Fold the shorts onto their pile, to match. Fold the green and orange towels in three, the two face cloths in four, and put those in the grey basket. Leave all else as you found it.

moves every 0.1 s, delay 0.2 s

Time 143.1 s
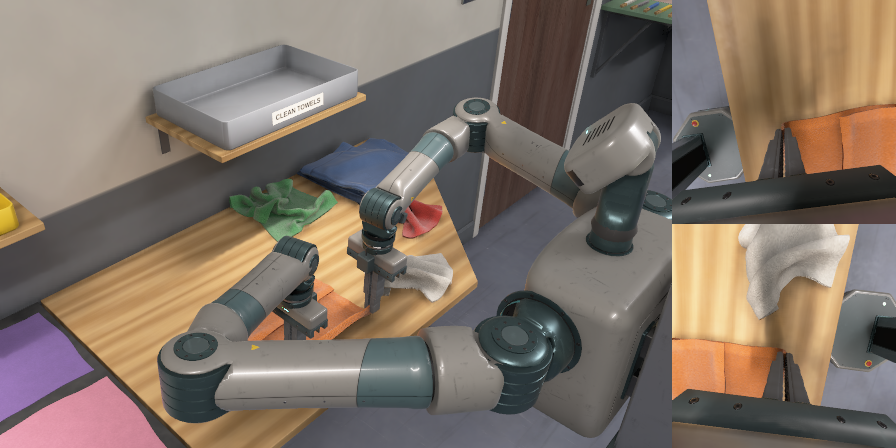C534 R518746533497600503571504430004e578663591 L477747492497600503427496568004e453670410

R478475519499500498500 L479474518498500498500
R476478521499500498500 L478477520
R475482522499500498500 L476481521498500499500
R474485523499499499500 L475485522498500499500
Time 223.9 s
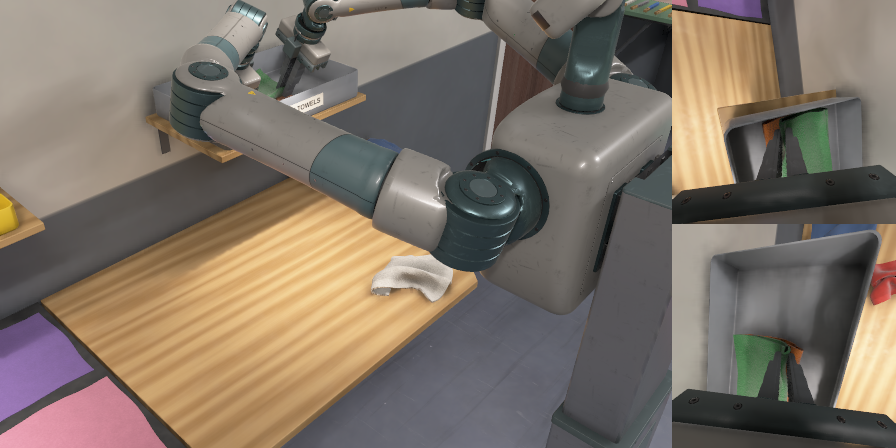C534 R467659628466588532564547440012e576595614 L432659591465588532436453560007e451602484

R503498498500500500512 L503498498500500500517
R504497497 L503497497
L503497497
R502497497500500500510 L502497497500500500510
R503495496 L504495496
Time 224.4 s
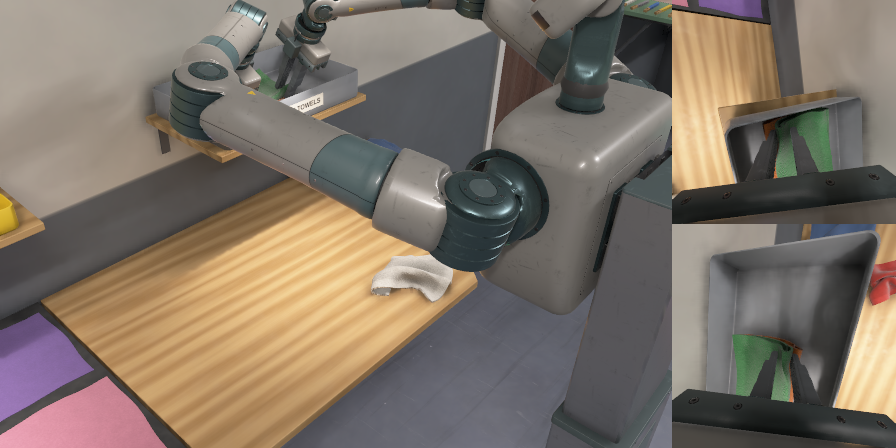C534 R467659628466588532564547439024e576595614 L432659590466588532436453560024e450602483

R506491494e501494498 L506491494
R510481491 L510481491e502487497
R514471489 L514471489
R516462487 L516462487
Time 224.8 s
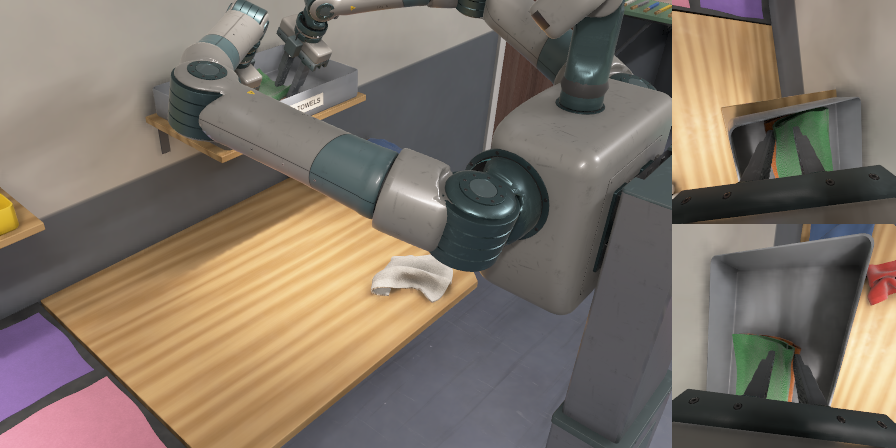C534 R468658627466588532565547439034e576594614 L433658589466588532435453560034e450602483

R516457486499500500503 L517458486500500499500
R516456486499500499500 L516456486499500499500
R515458486 L515458487
R512471489 L511470490499500499500
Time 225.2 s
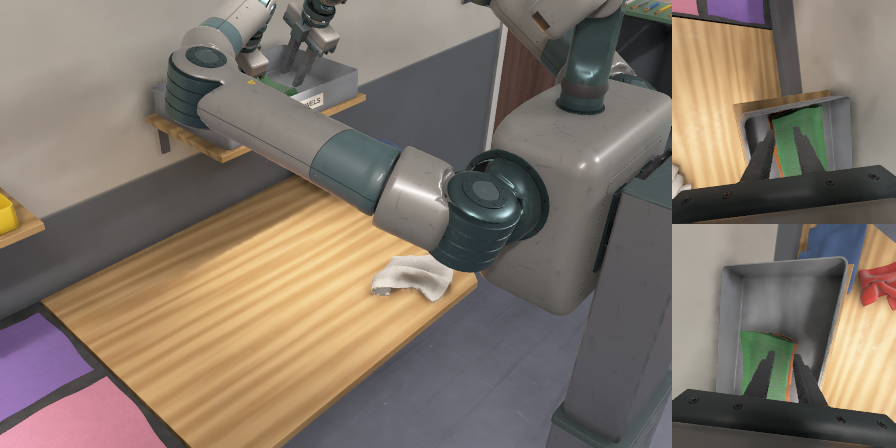C534 R473647623466588532564547439037e581587613 L437647585466588532435453560034e451595479

R507484494
L503495497
hold
hold
